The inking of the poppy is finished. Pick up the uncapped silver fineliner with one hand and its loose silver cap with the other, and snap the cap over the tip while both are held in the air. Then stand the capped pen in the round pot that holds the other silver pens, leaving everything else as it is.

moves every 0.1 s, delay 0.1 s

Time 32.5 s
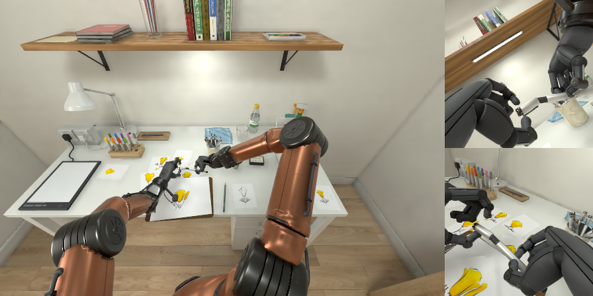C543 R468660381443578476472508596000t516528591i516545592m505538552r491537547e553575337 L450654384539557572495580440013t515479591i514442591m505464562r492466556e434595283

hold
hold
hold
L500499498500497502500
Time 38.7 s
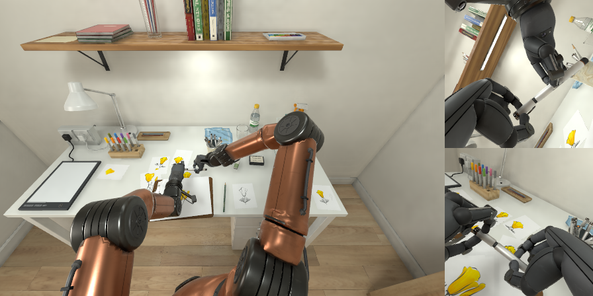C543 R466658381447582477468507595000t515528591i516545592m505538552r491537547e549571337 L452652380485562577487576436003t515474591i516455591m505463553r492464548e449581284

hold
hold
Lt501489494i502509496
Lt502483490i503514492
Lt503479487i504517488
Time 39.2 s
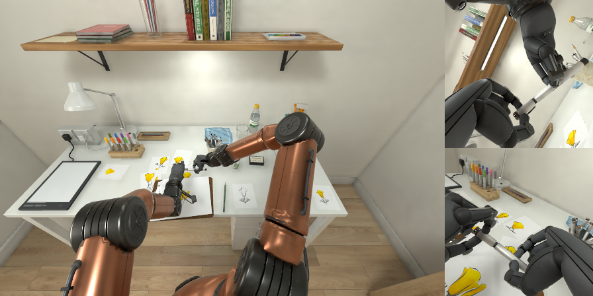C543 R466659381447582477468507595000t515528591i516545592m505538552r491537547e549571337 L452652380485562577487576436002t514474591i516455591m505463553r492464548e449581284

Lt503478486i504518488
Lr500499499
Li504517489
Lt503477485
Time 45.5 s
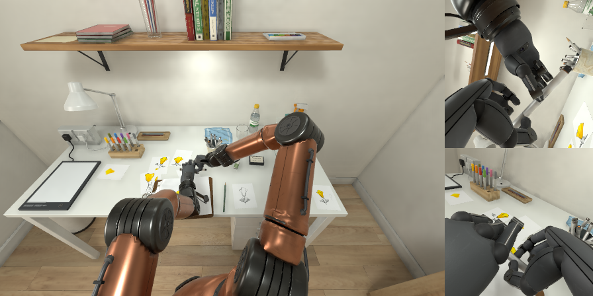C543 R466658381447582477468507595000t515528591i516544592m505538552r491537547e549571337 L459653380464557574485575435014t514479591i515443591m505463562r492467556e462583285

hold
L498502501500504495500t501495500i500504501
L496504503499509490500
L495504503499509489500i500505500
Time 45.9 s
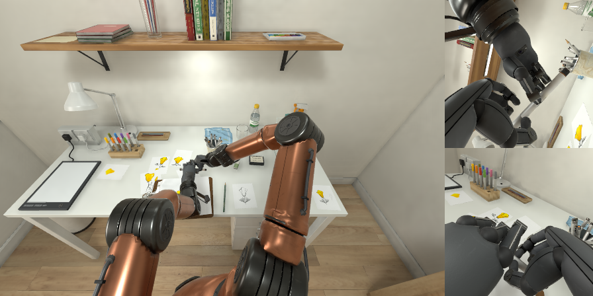C543 R466658381447581477468507595000t515528591i516544592m505538552r491537547e549571337 L459654380470559575486575436011t514477591i514444592m505463562r492467556e458584285

L497502502500507491500t500498500i501506500
L499501500t500498500i501506500
Li501505500
Lt500498500i501506500
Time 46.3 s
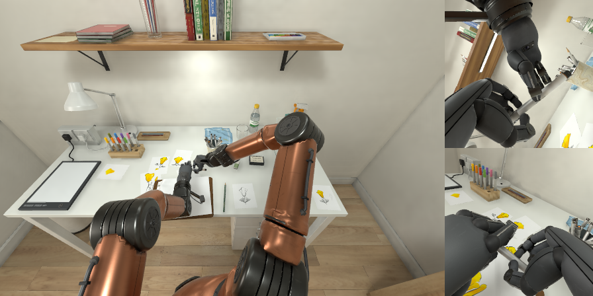C543 R466658381447582477468507595000t515528591i516544592m505538552r491537547e549571337 L458655381482561577488576436004t515474591i515451592m505463562r492467556e455584285

Lt500497499i500500499
R500499500 Lt500501499i500502499
Lt500498498i500505497m500500499r500500499
L500500500t500494497i501509496m500500497r500500497
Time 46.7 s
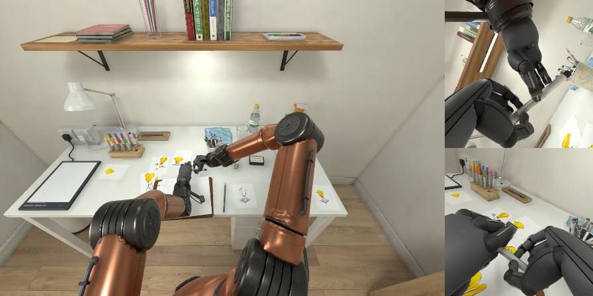C543 R466658381447582477468507595001t515528591i516544592m505538552r491537547e549571337 L458655381482561577488576436003t515473590i515452592m505463562r492467556e455584285

Lt501491496i502509495
Lm500500497r500500497
Li502509495m500500497r500500498
Lr500500498
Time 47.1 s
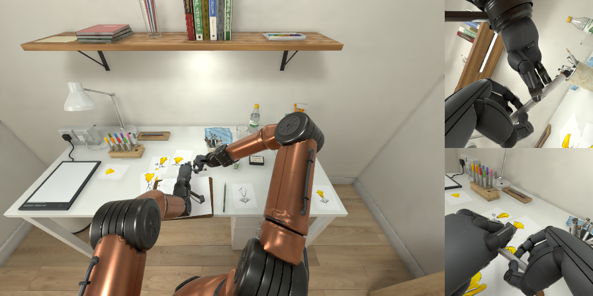C543 R466659381447582477468507595001t515528591i516544592m505538552r491537547e549571337 L458655381482561577488576436000t515471590i516454592m505463559r492466552e455584285

Lm500500497r500500498
Rt502514493i503487490 Lr500500498
Rt501505498i501495497
Rt500499500i500501500 Lm500500498r500499498
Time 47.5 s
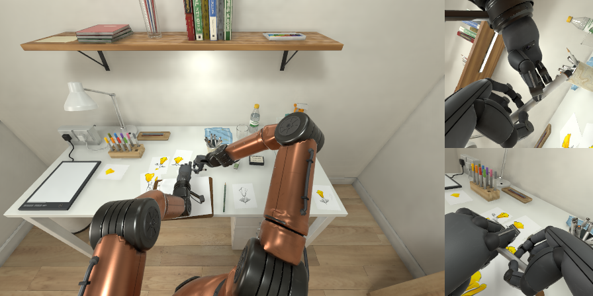C543 R466659381447582477468507595001t515528591i516544592m505538552r491537547e549571337 L458655381482561577488576436000t515471590i518454592m505463555r492466550e455584286

Rt501497500i500503500
Rt500495501i499505500
Rt499489499i498514500m500499504r500499504 Lm500499499r500499499
Rt498490499m500498506r500497505
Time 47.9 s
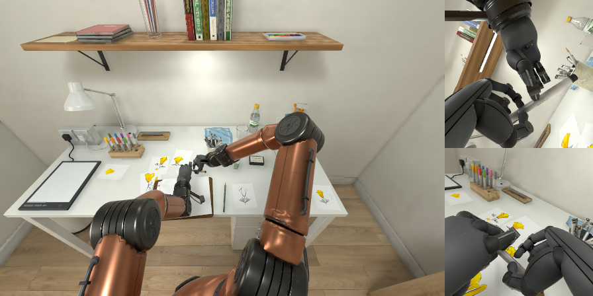C543 R466658381447582477468507595006t515524592i516547592m505538552r491537547e549571337 L458655381482562577488576436000t515471590i518454592m505463554r492466548e455584286

Rt499496499m500499507r500498505
Rt500503500m500500505r500499504
Rm500500504r500500504 Lt502492497r500499499
hold
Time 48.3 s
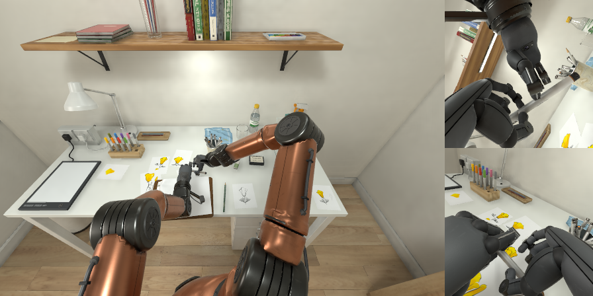C543 R466658381447582477468507595017t514518591i514559592m505536560r491534553e549571337 L458655381482562577488576436001t515472590i518454592m505462553r492465548e455584286

Rm500500502
R501500500
R508502501
R514505503500499501500
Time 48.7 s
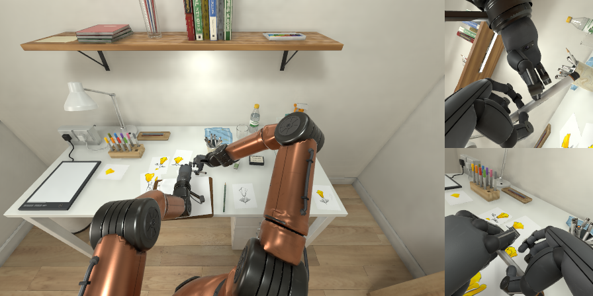C543 R467659381447582477468507595015t514520591i514559592m505536562r491534555e550572337 L458655381482561577488576436001t515472590i518454592m505462553r492464547e455584286

R518506504499499502500
R518505504499499503500
R517505504
R514505503500500502500 Lt502491496
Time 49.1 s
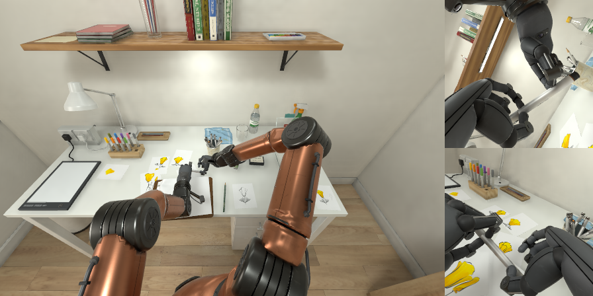C543 R474661383445580475467507594015t514520591i514559592m505536562r491534555e557576336 L458655381482561577488576436001t515472590i518454592m505462553r492464547e455584286

R508502502
hold
hold
hold
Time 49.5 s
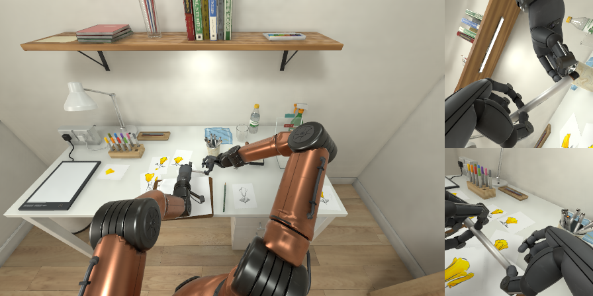C543 R477662384444579475467506594015t514520591i514559592m505536562r491534555e559577335 L458655381482561577488576436001t515472590i518454592m505462553r492464547e455584286

R502500496498503502500
R503501492496507503500
R502503491495509504500
R500504493496508504500 Lt503491496
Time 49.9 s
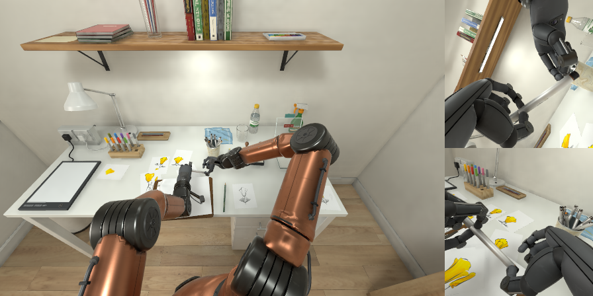C543 R477662382440576476473509596015t514520591i514559592m505536562r491534555e562579334 L458655381482561577488576436001t515472590i518454592m505462553r492464547e455584286

R499504496497506503500
R499503498498504502500
hold
hold
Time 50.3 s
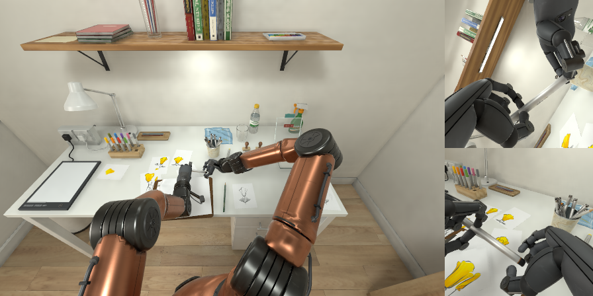C543 R477664380435573478480512597015t514520591i514559592m505536562r491534555e564582334 L458655381482561577488576436001t516472590i518454592m505462553r492464547e455584286

hold
R499500500t501504500i501495500
R498500501
Ri500494500
R499499500t500502500i501494500
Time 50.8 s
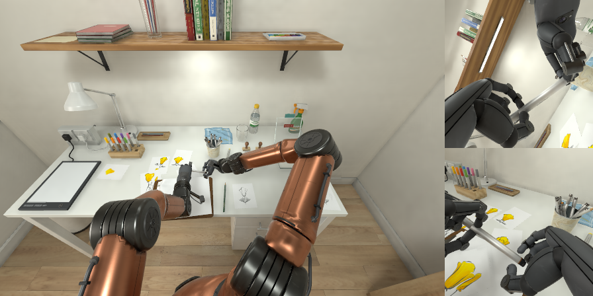C543 R476664381435573478480512597010t515523591i515555592m505536562r491534555e563582334 L458655381482561577488576436001t516472590i518454592m505462553r492464547e455584286

Rt500502500i501495500
Rt500498500i501494500
Rt499497499i500494499
Ri500494499
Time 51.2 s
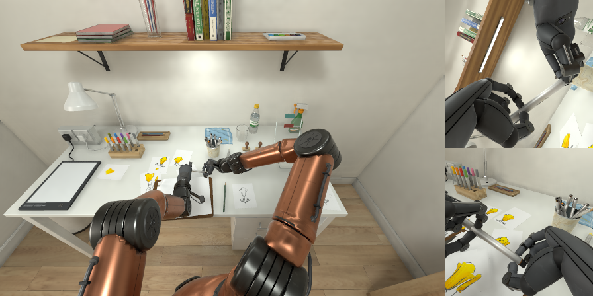C543 R476664380435573478480512597006t515524591i516549592m505536562r491534555e563582334 L458655381482561577488576436001t516472590i518454592m505462553r492464547e455584286

Ri501495500
Rt500503499i500499499
Rt501507498i501496497m500500498r500500498
Rt501511497i501493495m500500497
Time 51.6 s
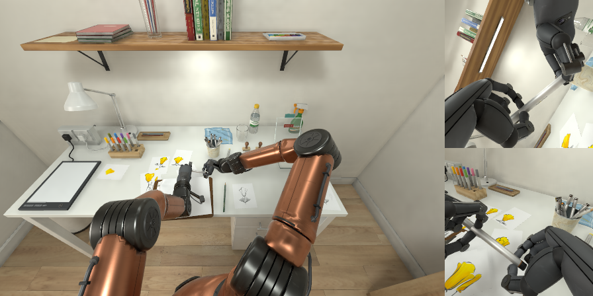C543 R476664380435573478480512597005t514522590i516544592m505536562r491534555e563582334 L458655381482561577488576436001t516472590i518454592m505462553r492464547e455584286

Rr500500498
Rt501510496i502492495m500500497r500500498
Rr500500498
Rm500500497r500500498
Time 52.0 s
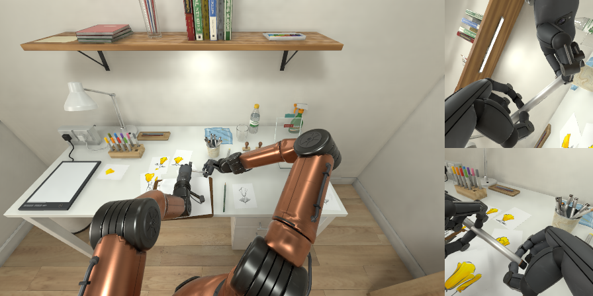C543 R476664380435573478480512597002t514526590i516543591m505537559r491534552e563582334 L458655381482561577488576436001t516472590i518454592m505462553r492464547e455584286

Ri502492496r500500498 Lt502493497i499507496
Rm500500498r500500498 Lt501498499i500502499
Lt500501500i501499500
Ri502491495m500500498r500501498 Lt500503500i501497500
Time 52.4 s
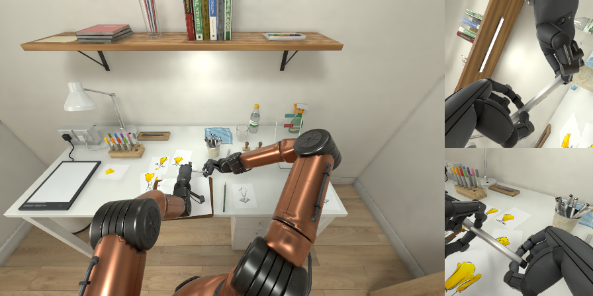C543 R476664381435573478480512597001t514527590i516544591m505537556r491534550e563582334 L458655381482561577488576436001t516472590i518454592m505462553r492464547e455584286

Rt501507497i502492495m500500498r500501498 Lt500505501i501495499
Rt500504498i501495497m500500498r500501498 Lt499511501i499486499m500501504r500501504
Rt500503499i501496498m500501498 Li497489500m500501506
Rr500501499 Lt498505500i496494500m500501506r500501504
